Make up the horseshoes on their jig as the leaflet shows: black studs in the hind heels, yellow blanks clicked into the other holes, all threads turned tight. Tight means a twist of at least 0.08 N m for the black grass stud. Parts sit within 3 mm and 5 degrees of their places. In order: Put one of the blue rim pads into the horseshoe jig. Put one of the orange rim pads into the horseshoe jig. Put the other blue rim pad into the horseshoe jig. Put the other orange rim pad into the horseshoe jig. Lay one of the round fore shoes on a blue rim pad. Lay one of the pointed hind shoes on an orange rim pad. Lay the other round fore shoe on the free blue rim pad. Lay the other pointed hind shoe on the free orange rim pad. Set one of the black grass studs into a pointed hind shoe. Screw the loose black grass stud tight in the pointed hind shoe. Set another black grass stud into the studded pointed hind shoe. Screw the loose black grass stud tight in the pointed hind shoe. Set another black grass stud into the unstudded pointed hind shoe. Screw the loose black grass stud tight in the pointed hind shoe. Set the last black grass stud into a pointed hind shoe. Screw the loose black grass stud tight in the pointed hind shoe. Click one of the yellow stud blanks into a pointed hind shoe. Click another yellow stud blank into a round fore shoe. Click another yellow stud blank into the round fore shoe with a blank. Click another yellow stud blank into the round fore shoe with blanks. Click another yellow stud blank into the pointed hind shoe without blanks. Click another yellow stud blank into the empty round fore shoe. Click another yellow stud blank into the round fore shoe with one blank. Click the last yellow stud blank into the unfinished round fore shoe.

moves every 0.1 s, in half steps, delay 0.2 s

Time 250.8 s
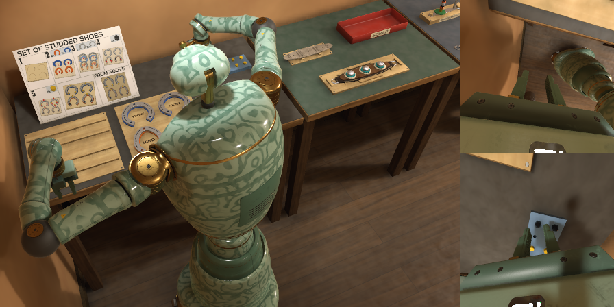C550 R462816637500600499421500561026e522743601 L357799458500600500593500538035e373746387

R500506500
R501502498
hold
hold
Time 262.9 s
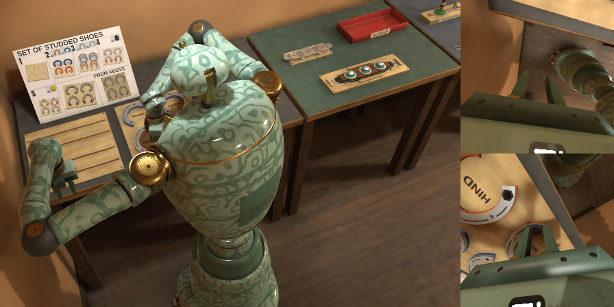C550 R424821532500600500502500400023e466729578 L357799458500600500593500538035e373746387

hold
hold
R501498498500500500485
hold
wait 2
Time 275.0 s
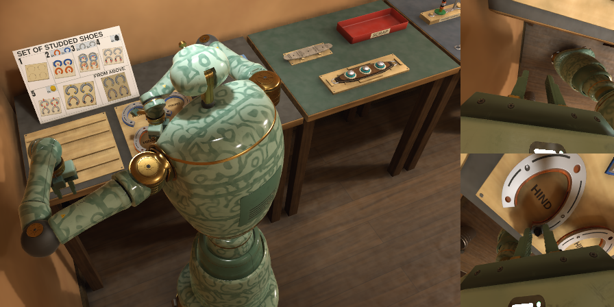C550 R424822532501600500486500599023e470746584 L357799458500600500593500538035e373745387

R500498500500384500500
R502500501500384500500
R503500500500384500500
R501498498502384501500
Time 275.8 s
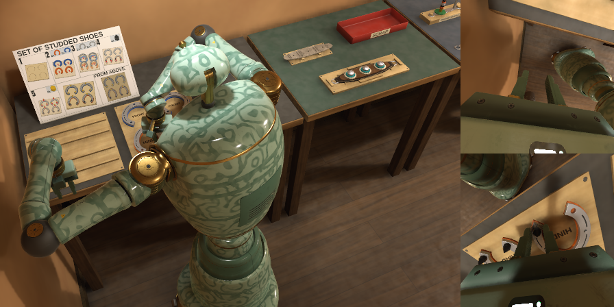C550 R424822532500600500405500470023e467734580 L357799458500600500593500538035e373745387

R501498498501384498500
R500498500500384500500
R502500501500392500500
R502500501500432500500
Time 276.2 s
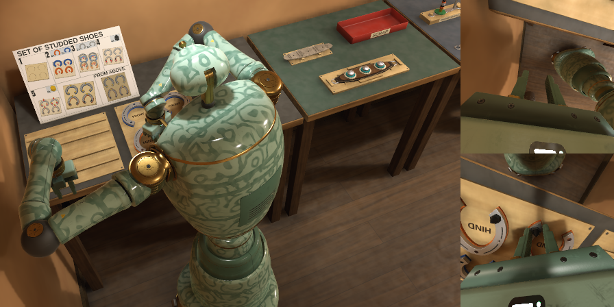C550 R424822532500600500462500407023e466729578 L357799458500600500593500538035e373745387

R500498500502474501500
hold
R501500498
R501500498500502500485
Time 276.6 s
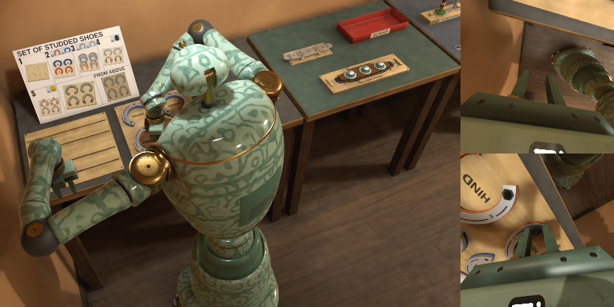C550 R424822532500600500503500400023e466728577 L357799458500600500593500538035e373745387

hold
hold
hold
R501500498500508500494
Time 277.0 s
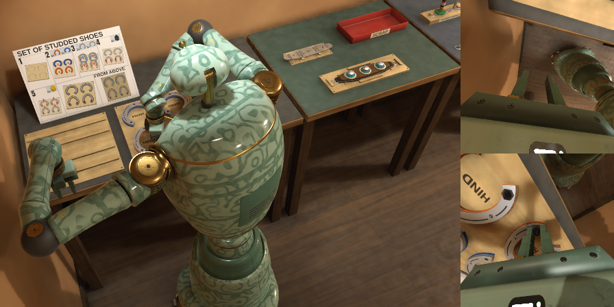C550 R424822532500600500502500400014e466728577 L357799458500600500593500538035e373745387

R501500498498548499500
R501500498498592499500
R501500498500614500500
R501500498499616502500
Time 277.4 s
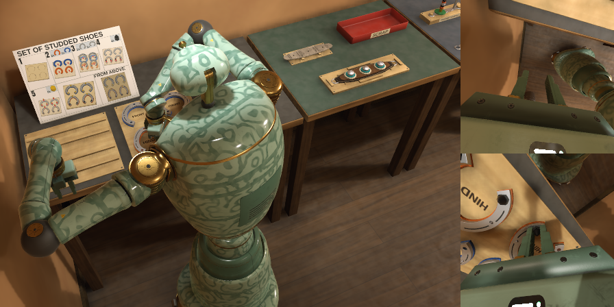C550 R424822532500600501468500405013e466730578 L357799458500600500593500538035e373745387

R501500498497616500500e508528513
R501500498497616500500
R501500498497618500500
R501500498499616502500
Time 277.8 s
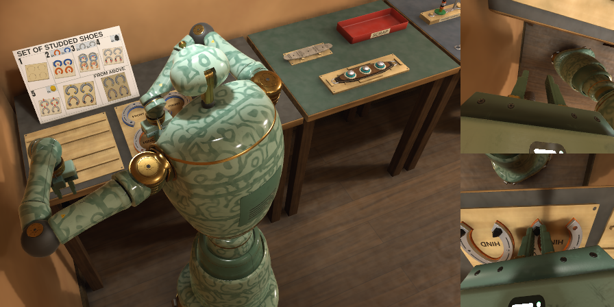C550 R424822532500600501407500464013e467734580 L357799458500600500593500538035e373746387

R501500498499616502500
R501500498497618500500
R501500498499616502500
R501500498499616502500
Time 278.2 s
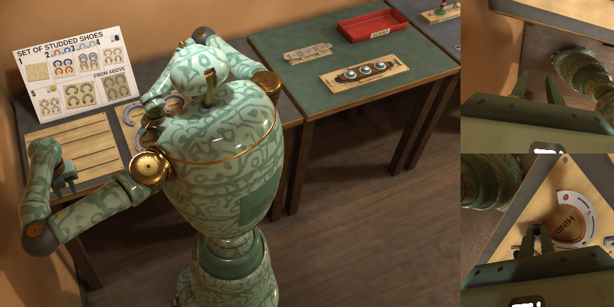C550 R424822532500600500412500548013e469739582 L357799458500600500593500538035e373746387

R500500500499616502500
R500500500499618502500
R500500500497618500500
R501500498497616500500
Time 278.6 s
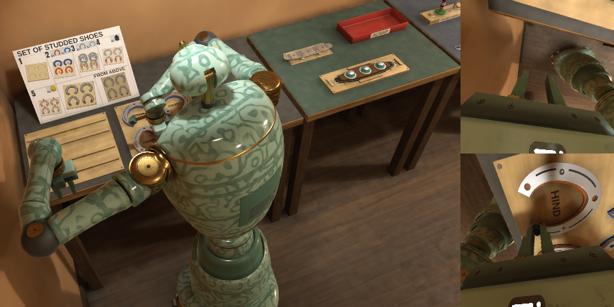C550 R424822532500600500481500598013e470746584 L357799458500600500593500538035e373746387

R500500500500616500500
R500500500500616500500e509542502
R500500500500616500500
R503500500500616500500
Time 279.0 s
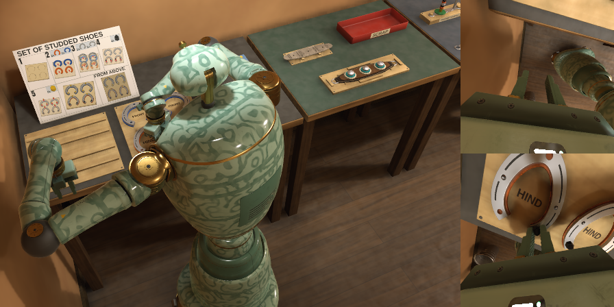C550 R424822532500600500562500578013e472753585 L357799458500600500593500538035e373746387

R503500500498616499500
R501500498497616500500
R500500500499616502500
R501500498500608500500
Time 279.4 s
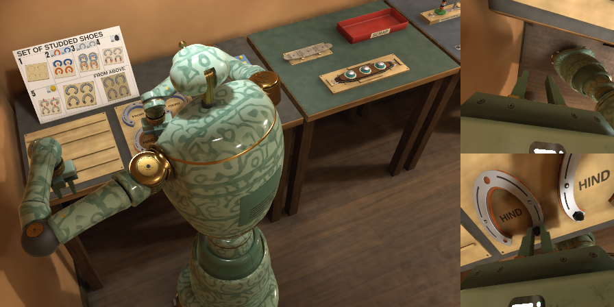C550 R424822532500600500600500502013e474762584 L357799458500600500593500538035e373745387

R501500498500568500500
R501500498500524500500
R502500501500504500500
hold
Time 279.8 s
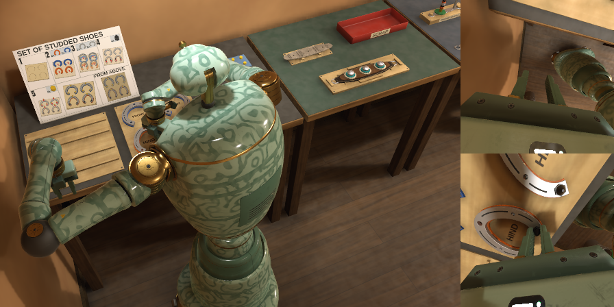C550 R424822532500600500588500452013e475767584 L357799458500600500593500538035e373745387

R500500500500500500510
hold
hold
hold
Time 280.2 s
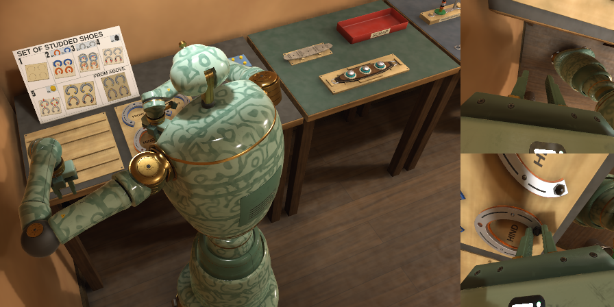C550 R424822532500600500588500452023e475767584 L357799458500600500593500538035e373745387

R501498498500492500500
R501498498500452500500
R503498500500408500500
R500500500500388500500
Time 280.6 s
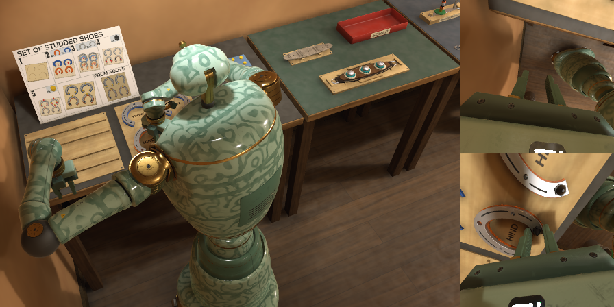C550 R424822532500600500597500475023e475765584 L357799458500600500593500538035e373745387

R500500500500384500500
R500498500500384500500
R500498500500384500500
R501498498500384500500
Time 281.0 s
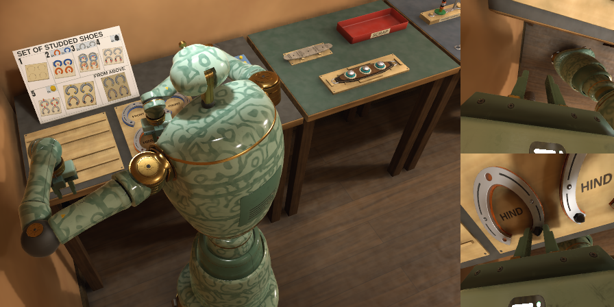C550 R424822532500600500588500548023e473757585 L357799458500600500593500538035e373745387

R501498498500384500500
R500498500502384501500
R500500500502384501500
R503500500500384500500
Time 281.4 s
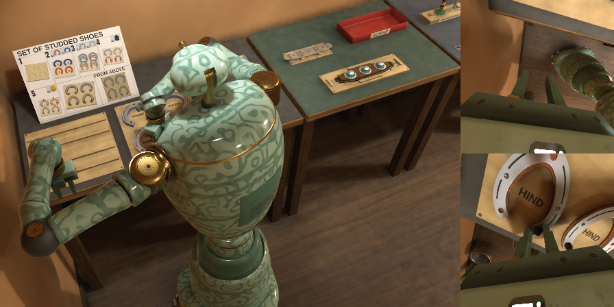C550 R424822532500600500509500600023e471749584 L357799458500600500593500538035e373745387

R502498501500384500500
R500498500500384500500
R501498498500384500500
R501498498500382500500
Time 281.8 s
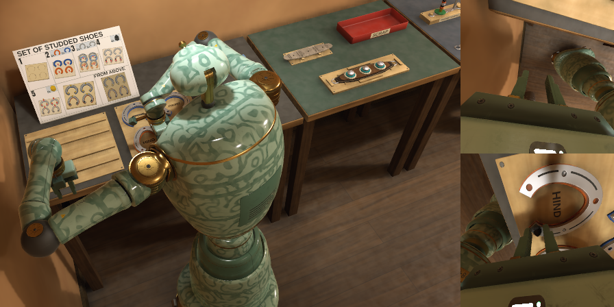C550 R424822532500600500437500578023e469742583 L357799458500600500593500538035e373745387

R500500500500384500500
R500500500503384500500
R500498500502384501500
R501498498500384500500
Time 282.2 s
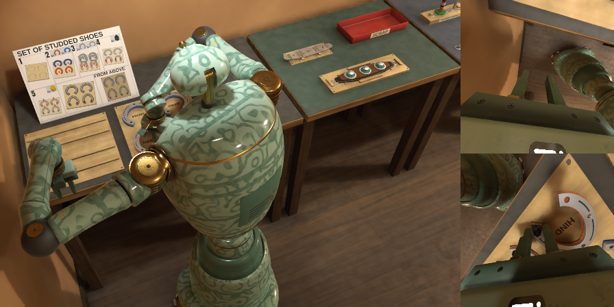C550 R424822532500600500400500502023e468736581 L357799458500600500593500538035e373745387

R502500501501384498500
R500500500501384498500
R501498498500382500500
R500498500500384500500
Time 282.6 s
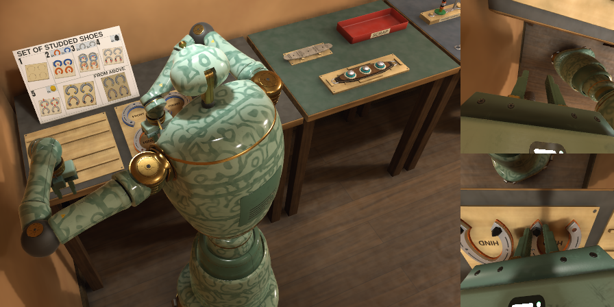C550 R424822532500600500443500418023e466731579 L357799458500600500593500538035e373745387

R502500501500392500500
R500500500500432500500
hold
R501498498
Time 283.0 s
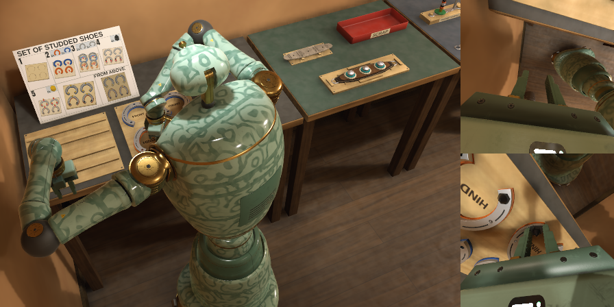C550 R424822532500600500502500400023e466728577 L357799458500600500593500538035e373745387

R501498498500500500500
hold
hold
R502500501500500500485
hold
